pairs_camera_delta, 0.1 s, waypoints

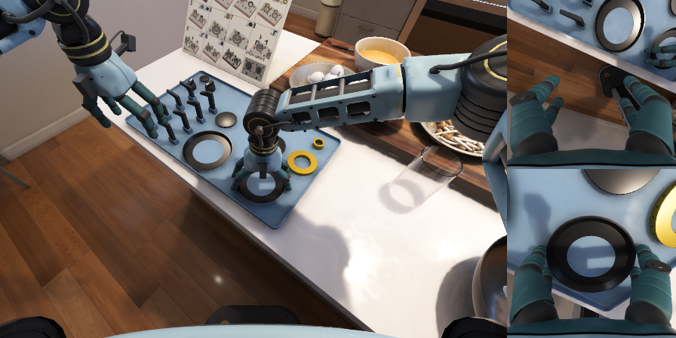R 20 29 593, 0 57 82, 100 1 0, 112, tips 18 -69 130, 19 69 130, -19 68 130, -19 -69 130. L -237 -95 457, 2 55 83, 96 22 -17, 88, tips 19 52 131, 19 -52 131, -19 -52 131, -19 52 131. Base. Head 0 55. Camera 521, 0 -57 -82

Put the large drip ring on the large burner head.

R: position x=-1 y=-1 z=-1 grip=-13 thumb thumb_x=+0 thumb_y=+20 thumb_z=+5 index index_x=+0 index_y=-30 index_z=+6 middle middle_x=+0 middle_y=-27 middle_z=+6 ring ring_x=+0 ring_y=+29 ring_z=+6 | L: position x=+0 y=+0 z=+0 rotation rx=-0.1 ry=-0.2 rz=-0.2 thumb thumb_x=+0 thumb_y=+1 thumb_z=+0 middle middle_x=+0 middle_y=+0 middle_z=+0 ring ring_x=+0 ring_y=+0 ring_z=+0 | base forward=+0 left=+0 turn_left=+0.0 | head pan=+0.4 tilt=-0.2
